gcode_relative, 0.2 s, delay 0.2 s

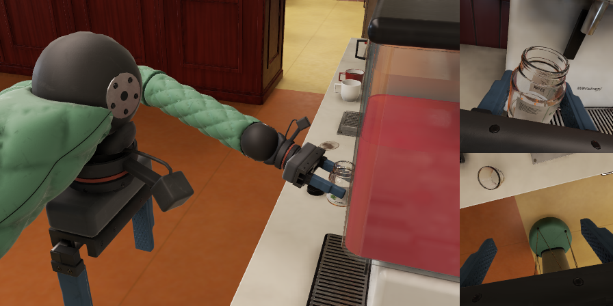R 726 11 388, 0 0 -100, 0 -100 0, 110. L 910 584 193, 95 -20 -23, -21 -98 0, 58. Camera 961 -311 738, -29 83 -48, 95 32 0

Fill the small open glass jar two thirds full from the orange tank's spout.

T1 G91 G1 X0.0 Y0.2 Z0.0
T2 G91 G1 X15.8 Y-20.9 Z-6.0 A0.0 B0.0 C0.0 S47.7
